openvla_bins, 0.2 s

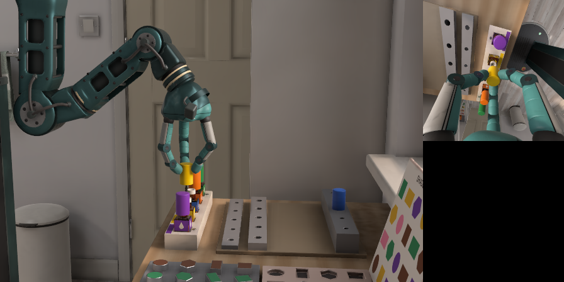R -49 47 1234, 0 98 20, -93 -8 37, 20, tips 0 -19 152, 16 9 152, -16 9 153. Base. Camera 422, 0 -98 -19

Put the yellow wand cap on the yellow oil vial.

129 130 127 128 128 128 10 128 128 128 128 128 128 128 128 128 128 128 128
